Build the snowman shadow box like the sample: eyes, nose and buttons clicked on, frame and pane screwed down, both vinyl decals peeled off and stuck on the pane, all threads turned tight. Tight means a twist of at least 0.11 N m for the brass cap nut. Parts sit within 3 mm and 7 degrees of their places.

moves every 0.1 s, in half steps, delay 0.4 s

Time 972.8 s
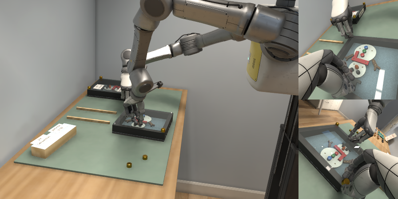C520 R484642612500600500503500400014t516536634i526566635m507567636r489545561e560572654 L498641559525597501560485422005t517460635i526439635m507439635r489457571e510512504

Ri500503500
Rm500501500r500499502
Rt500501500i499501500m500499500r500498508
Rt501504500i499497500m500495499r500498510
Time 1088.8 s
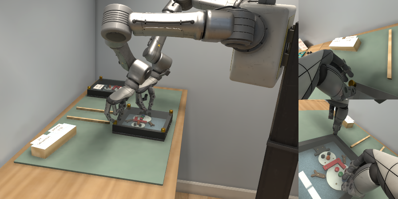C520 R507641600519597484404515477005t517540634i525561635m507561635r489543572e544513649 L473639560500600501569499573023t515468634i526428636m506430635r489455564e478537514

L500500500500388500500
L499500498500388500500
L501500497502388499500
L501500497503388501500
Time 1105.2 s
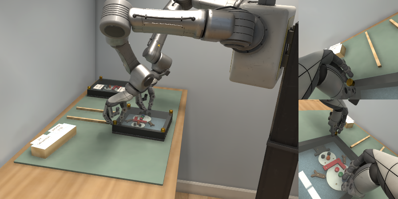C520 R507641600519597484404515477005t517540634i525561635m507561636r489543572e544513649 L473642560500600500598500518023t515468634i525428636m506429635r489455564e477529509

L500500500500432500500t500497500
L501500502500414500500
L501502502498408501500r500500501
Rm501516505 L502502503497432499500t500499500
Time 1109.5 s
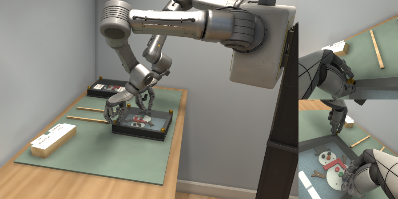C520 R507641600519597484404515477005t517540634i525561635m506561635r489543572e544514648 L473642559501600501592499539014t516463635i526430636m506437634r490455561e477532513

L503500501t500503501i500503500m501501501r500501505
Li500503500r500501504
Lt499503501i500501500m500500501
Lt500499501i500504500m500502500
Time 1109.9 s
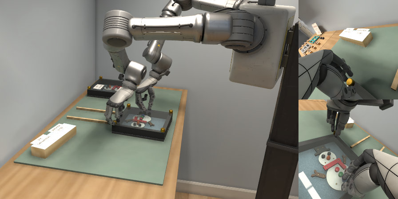C520 R507641600519597483404515476005t517540634i525561635m507561635r489543572e544514649 L473642560500600500558499582025t516468633i526427635m506428634r490456566e478539516

Lt500497501i500505500m500505500
Li500506500m500506500
Lt501495500i500503500m500505500
Lt501493500i500500499m500506500
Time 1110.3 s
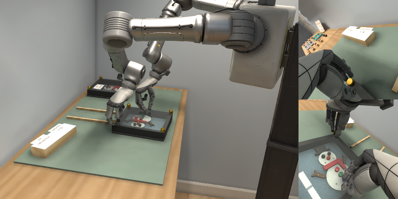C520 R507641600519597483404515477005t517540634i525561635m507561635r489543572e544514649 L473642560500600501557499582023t515469634i526430636m507429636r490457571e478539516

Lt501493499m500500499
L502502499498500501500t501493499m500500499
Lt501493499
Rm501513506 L500502500t500495499i499501500m500503499
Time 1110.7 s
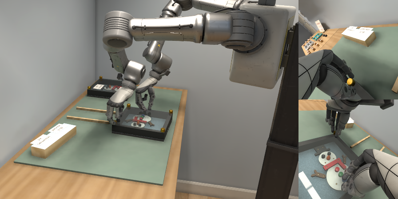C520 R507641600519597483404515477005t517540634i525561635m507561635r489543572e544514649 L473642560500600501557499582016t516466635i526433636m507435636r490457571e478539516

L500502500t501489496i499505498m499507497r500499498
Lt502482493i498509497m499511496r500500497
Lt502480492i499510497r500500497
L500502500500514500500t502481493r500500497
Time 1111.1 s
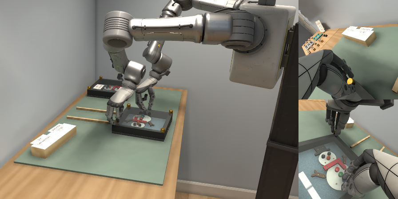C520 R507641600519597483404515477005t517540634i525561635m507561636r489543572e544514649 L473642560500600500557500582012t516462635i526432635m507435635r490457570e478539516

L500502500500534500500t501481493r500500497
L499500498500556500500t501482493r500500497
Rm501513505 L499500498498574501500t501482493r500500497
L499500498499580503500t501482493r500499497
L498500501501576502500t501483494m500506497r500499497
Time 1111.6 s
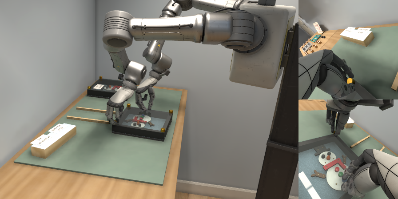C520 R507641600519597483404515477005t517540634i525561635m507561636r489543572e544514649 L473642560500600501567499575009t517460634i526433635m506436635r490456566e478537515

Rm501512505 L498500501500556500500t500483494i498511497m501504498
L499500503500526500500t500483494r499499498
Lt500484494i497512496m501502499
Lt500484494r500498499
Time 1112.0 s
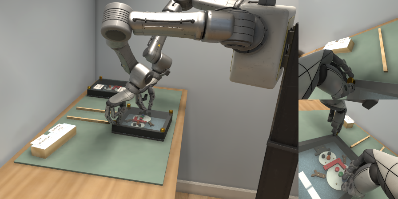C520 R507641600519597484404515477005t517540634i525561635m507562635r489543572e544514649 L473642559500600500596500528007t517459633i526432635m506440634r490456563e477531510

Lt500484494m500501499
L498500504t500492498i499506499m500501500r500499500
L496498505t500499500i501500500m501500500r500501500
L496498505500496500500t500501500i501499500m500499500
L499498505500490500500
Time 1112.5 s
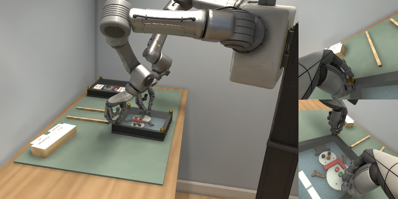C520 R507641600519597484404515477005t517540634i525561635m507561635r489543572e544514648 L473642559501600500598499518007t517459633i526431635m506440634r489454560e477529509

L499498505501466502500t500500499i500498500m500499500
Rm500512505 L500500504501432502500i500498500m500499500
L500502504500438500500t500502499i500496500m500496500
L502502503498470501500m500495499
L501500502i500499500
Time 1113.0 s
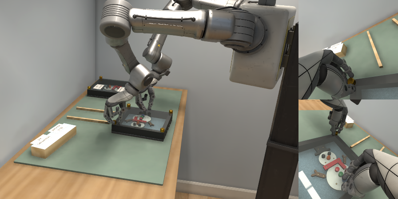C520 R507641600519597484404515477005t517540634i525561635m507561635r489543572e544514649 L473642559501600500597499525012t516463634i527430635m506439634r489455560e477531510

L501500502500500500500t500501500i500501500m500499500
Li500503500
Rm501512506 Lt499504501i499501500m501497502r500501503
Lt500500501i499504500m501500502r500502511
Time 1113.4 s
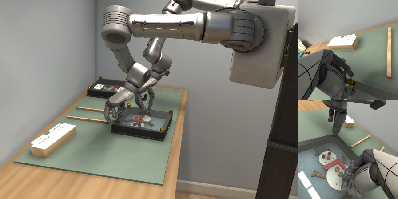C520 R507641600519597483404515477005t517540634i525561635m507561635r489543572e544514649 L472642560500600500583500556018t516464633i527427635m506435634r489455560e477535513

Lt500499501i499505500m501503501
Li500505500
Lt500497501i500506500m500506500
Li500506500m500501500
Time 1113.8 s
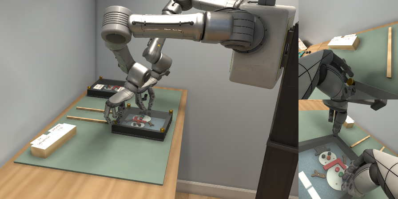C520 R507641600519597484404515477005t517540634i525561635m507561635r489543572e544514649 L472642560500600500583500556018t516465633i526429635m506433635r489455562e477535513

Lt501496500i500501499
Rm501512505 Lt501492497i499505498m499505497r500500499
Lt502481493i498510496m499511495r500500497
Lt503471487i497516494m499516492
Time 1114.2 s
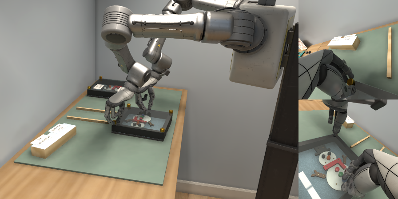C520 R507641600519597484404515477005t517540634i525561635m507561636r489543572e544514649 L472642560500600500583500556013t516464635i526434636m507436636r489457571e477535513

Lt503471487i497517494m499516493r500500497
Lt503471487r500500497
Rm501513505 Lt503472488r500500497
Lt503472488r500500497
Lt503472488m500512494r500499497
Lt503472487r500499497
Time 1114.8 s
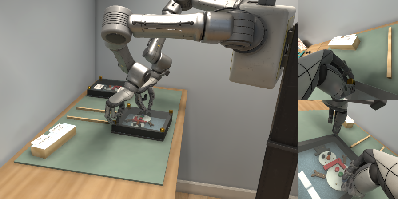C520 R507641600519597484404515477005t517540634i525561635m507561635r489543572e544514649 L472642560500600500583500556009t517461634i526435635m506438635r489457568e477535513

Lt502472487i496517493r500499497
L501500502500508500500t502472487
Rm501512505 L501500502500518500500t502472488m500511494r500499498
L501500502500526500500t502472488
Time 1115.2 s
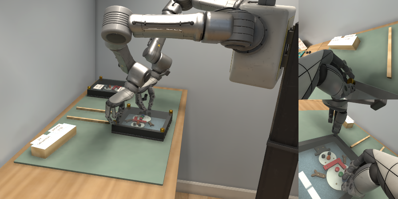C520 R507641600519597484404515477005t517540634i525561635m507561635r489543572e544514649 L473642560500600500583500556007t517461634i527435636m506440635r489456564e477535513

L501500502500528500500t502472488r500498499
L499500503500528500500t502472488i496519493m500510495
L499500503500528500500t502473488
L499500503500528500500t502473488m500508496
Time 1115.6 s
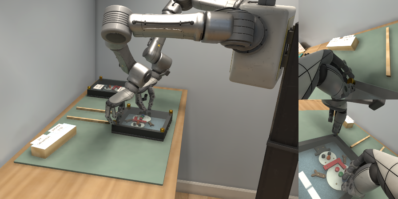C520 R507641600519597484404515477005t517540634i525561635m507561635r489543572e544514649 L473642560500600500587500549007t517461633i526434636m506440635r489455561e477533512

L499500503500528500500t502472488i497520492
L500500504500522500500t501473488
Lt501473488
Rm500512505 Lt501473488
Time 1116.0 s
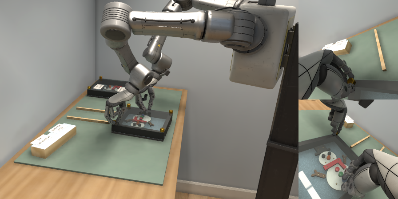C520 R507641600519597484404515477005t517540634i525561635m507561635r489543572e544514649 L473642559500600500596500529007t517461633i526434636m506442634r489453560e477531510

Lt501473488m500506497
Lt501475489i495519492
Lt500487496i497509497m500503499
L500498504t500501500i501500500m501500500
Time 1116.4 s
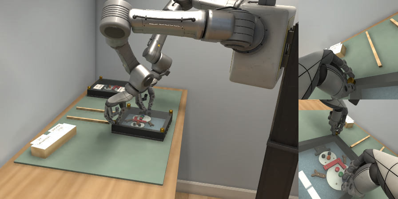C520 R507641600519597484404515477005t517540634i525561635m507561635r489543572e544514649 L473642559500600500598500518006t517460633i527434636m506442634r489453560e477530509

Rm501512505 L500498504500496500500i501500500m500499500
L500496504500490500500i501500500
L501498506501466502500t500500499i500499500m500499500
L500500504501432502500t500500499i500498500m500499500
Rm502513506 L500500504500438500500t499504499i500495499m500494499r500501501e505528532
L503500505500470500500t499505500i499496499m500490499r500502505
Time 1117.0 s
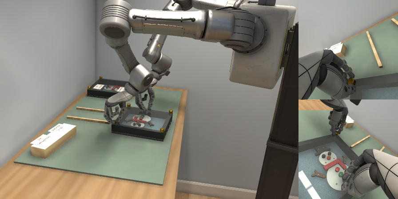C520 R507642600519597484404515477005t517540634i525561635m507561635r489543572e544514649 L472642559501600500598499522010t516463634i528433636m506440634r489453560e477530509

Lt499506501i498499500m501489500r500501506
L502500499t499503501m501493501r500501506
Rm501513506 Lm500499501r500501506
Lm500502501
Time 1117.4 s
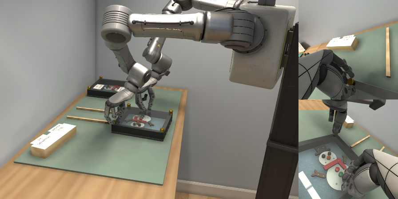C520 R507641600519597484404515477005t517540634i525561635m507561635r489543572e544514649 L472642560500600501583500556019t516466633i527429635m506434634r489454562e477534514

Lt500499501i500503500m500500501r500501503
Rm500512506 Lt500497501i500507500m500503501
Lm500505500
Lt501495500i500507500m500506500
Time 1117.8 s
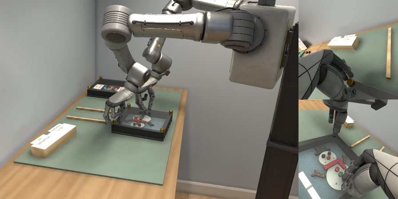C520 R507641600519597484404515477005t517540634i525561635m507561635r489543572e544514649 L472642560500600501583500556023t515469634i526430636m507429635r489456570e477534514

Lt501494500i500501499m500506500
Lt501493500m500506500
Rm501513505 Lt501494500m500506500
Lt501492499m500501499
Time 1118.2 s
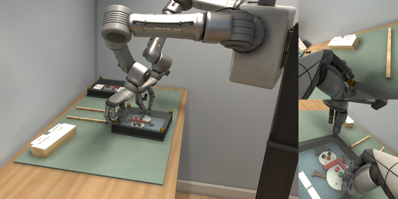C520 R507641600519597484404515477005t517540634i525561635m507561636r489543572e544514649 L472642560500600501583500556018t516468635i526434637m507433636r489456571e477534514

Lt501495499i499502500m500503499
Lt502485495i498508498m499509496r500500499
Lt503474489i497514495m499515493r500500497
Lt504467485i497517493m499518491
Lt504468486r500500497
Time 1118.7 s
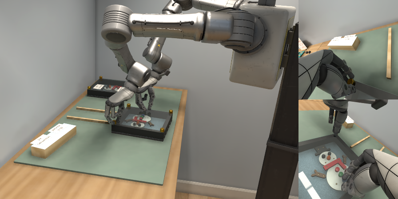C520 R507641600519597484404515477005t517540634i525561635m507561635r489543572e544514649 L472642560500600501583499556012t516463635i526433636m507435637r489456571e477534513

Lt503468486r500500497
Lt503469486r500500497
Lt503468486r500500497
Lt503468486r500499497
Lt503468486r500499497
L501502502500504500500t503468486r500499497
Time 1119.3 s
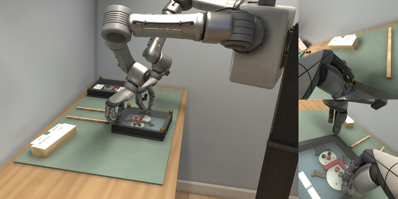C520 R507641600519597484404515477005t517540634i525561635m507561635r489543572e544514649 L472642560500600501583500556009t517461635i526435635m507437636r489456566e477534514

L501502502500514500500t503468486r500499498
L501502502500522500500t503469486
L501502502498528501500t503469486r500498499
L501502502500528500500t503469486
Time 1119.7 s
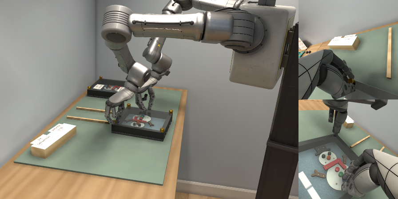C520 R507641600519597484404515477005t517540634i525561635m507561635r489543572e544514649 L472642560500600501583500556009t517461635i526435635m507437636r489455563e477534513

L500502500500528500500t503469486
L501502502500528500500t502469486
L501502502500528500500t502469486m499515492
L499502503501526502500t502470486i497518493
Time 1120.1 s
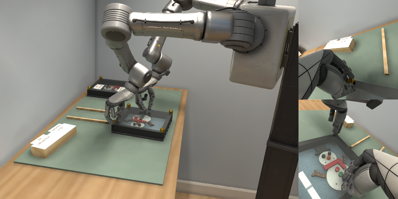C520 R507641600519597484404515477005t517540634i525561635m507561635r489543572e544514649 L472642560500600500591500541009t517461634i526434636m507438636r489454561e477532512

L499500503501516502500t502470487
Lt502470487
Lt502470487m498514493
Rm502512505 L500500504500502500500t502470487
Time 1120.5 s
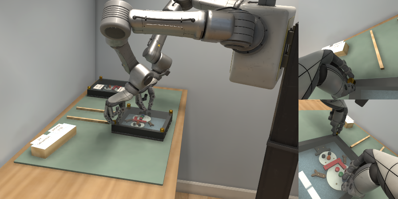C520 R507641600519597484404515477005t517540634i525561635m507561635r489543572e544514648 L472642559501600500597499522008t517460634i526434636m507439635r489453560e477529509

Lt502470487
Lt502470487
R506508499 Lt501479492i497513496m500507496
R506500499m501513505 L498498504t500494498i499504499m500497501
R506486499 L498494504t500501500i500501500m500495502
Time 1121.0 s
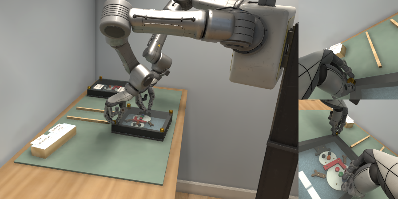C520 R507641600519597484404515477005t517540634i525561635m507561635r489543572e544514648 L473642560501600500598499518006t517460634i527434636m505441635r489453560e477529509

R504462500m500510504 L499486503t500502500i500500499m500495502
R503442501m499500500 L501476502m500495502
R504436500m499491496 L503462501t500501500i499500500
R504438500m499489496 L503454498t499504500i500497500m500494500r500501502
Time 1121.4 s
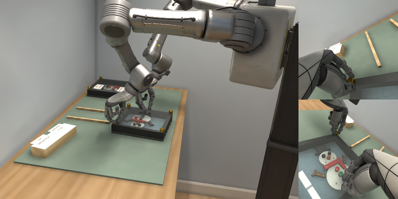C520 R507641600519597484404515477007t517540634i525561635m508566637r489543572e545512648 L472642560501600500598499518005t517460634i527432636m505444633r489453560e477529509

R504432500m500492497 L503450498t499508500i499494500m501491500r500502505
R503422501 L503444501t499509500i499493500m501490500r500501506
R503414501 L502432499i499496500m501493500r500501506
R504412500 L503420501i500499500m501496500r500501505
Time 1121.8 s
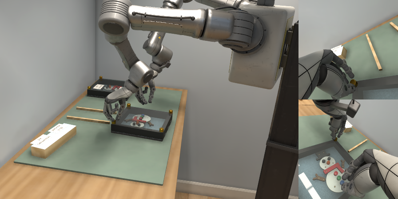C520 R507629600520597483404515477008t517540634i525561635m507567638r489543572e547499645 L472636560500600500598500517010t517462634i527432636m505439635r489453560e477523507

R504416500 L503410501i500502500r500502504
R504424500 L503408501r500501503e514434476
R503436501 L503412501
R503452501 L501422502
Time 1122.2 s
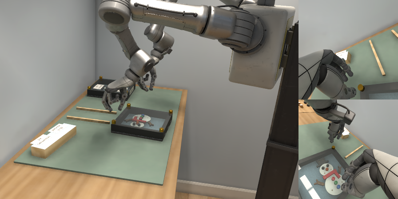C520 R507611600519597483404515477006t517540634i525561635m507562636r489543572e552479636 L472622560500600500598500518027t515471634i526426636m506428635r489455567e478513502

R503476501 L501436502
R501492502 L501450502
L501474502
L503490501
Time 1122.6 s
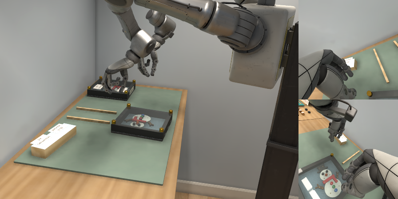C520 R507596600519597483404515476006t517540634i525561635m507562636r489543572e558466624 L472603560500600500598500517028t515471634i526427636m507427635r489456571e482499496

hold
hold
hold
hold
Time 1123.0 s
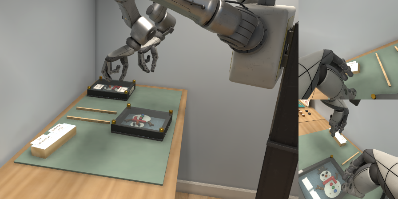C520 R507594600520597483404516476006t517540634i525561635m507562636r489543572e558465623 L472595560501600500598499517028t515471634i526427636m507427635r489456571e483495494

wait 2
B500501500
B497509500
B492523499
B487536498
L501498486 B483546498
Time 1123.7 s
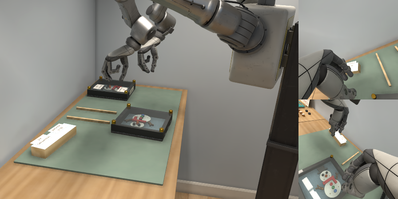C520 R507594600520597483404516476006t517540634i525561635m507562636r489543572e558465623 L472594560501600500598499517028t515471634i526427636m507427635r489456571e483495494

B482551499
B482550499
B484543498
B488534498
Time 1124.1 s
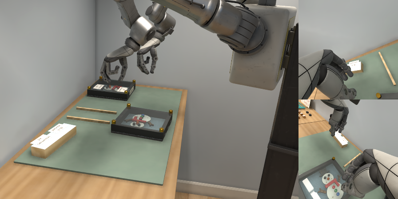C520 R506594590520597483404515477006t517540634i525561635m507562636r489543572e556465608 L470594549500600500599500517028t515471634i526427636m507427635r489456571e481495479

B493520499
hold
hold
hold
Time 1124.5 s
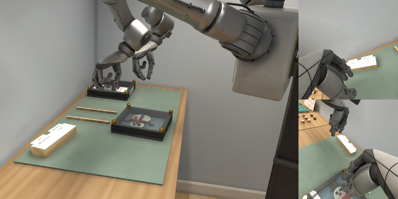C520 R502594566520597484404516477006t517540634i525561635m507562636r489543572e553465589 L467595526501600501599499517028t515471634i526427636m507427635r489456571e477495460

hold
hold
hold
hold
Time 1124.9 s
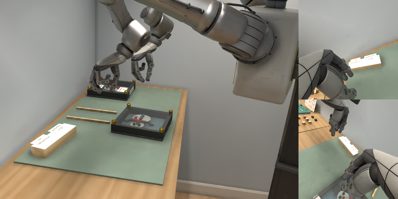C520 R502594565520597483404516477006t517540634i525561635m507562636r489543572e553465587 L467594525500600500599500516028t515471634i526427636m507427635r489456571e477495459

hold
hold
hold
R503500498 L502500499
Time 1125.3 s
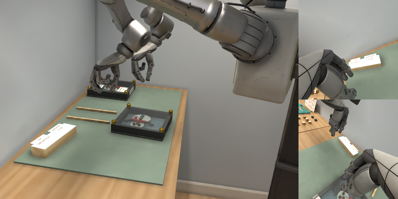C520 R502594563520597483404516477006t517540634i525561635m507562636r489543572e553465586 L466594523501600500599499517028t515471634i526427636m507427635r489456571e477495458

R503508498e495514496 L503508498e498512501
R503520501e495526496 L503520498e499526503
R503532501e496538498 L503532501e499536503
R503544501e494548501 L502542503e498544504
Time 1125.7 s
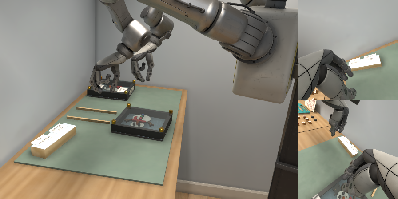C520 R502594564520597483404516477006t517540634i525561635m507562636r489543572e553465587 L466594524501600500599499516028t515471634i526427636m507427635r489456571e477495458

R504550502e491554505 L504548502e496550505
R503542501e494548501 L503542501e498546504
R503538501e496544498 L503538501e499542503
R504540500e495546499 L504540500e499544503
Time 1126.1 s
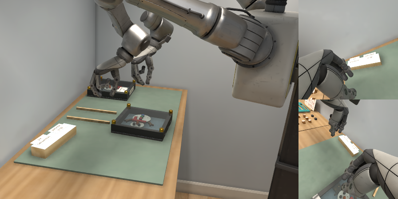C520 R502600564520597483404516477006t517540634i525561635m507562636r489543572e552472587 L466601524501600500599499517028t515471634i526427636m507427635r489456571e477503458

R504538500e496544498 L504536500e498544501
R503536501e496542498 L503536501e498542501
R503538501e496544498 L503538501e499542503
R503538501e497544495 L503538501e499542503
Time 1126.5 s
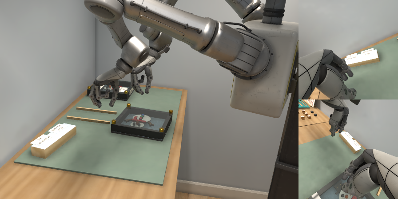C520 R502610564520597483404516477006t517540634i525561635m507562636r489543572e552482588 L466611524501600500599499517028t515471634i526427636m507427635r489456571e477512459

R503540501e495544496 L503538501e499544503
R503536501e495542496 L503536501e498542501
R503534501e498540497 L503534501e498540501
R504538500e496544498 L503536501e499542503
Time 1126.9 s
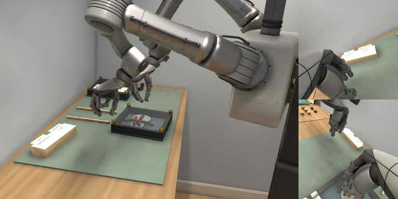C520 R502619564520597483404516477006t517540634i525561635m507562636r489543572e552491588 L466620524501600500599499517028t515471634i526427636m507427635r489456571e477521459

R504536500e497542495 L503534501e500540500
R503526501e502534487 L503526501e502534499
R503514501e502520487 L503512501e502522499
Re499510494
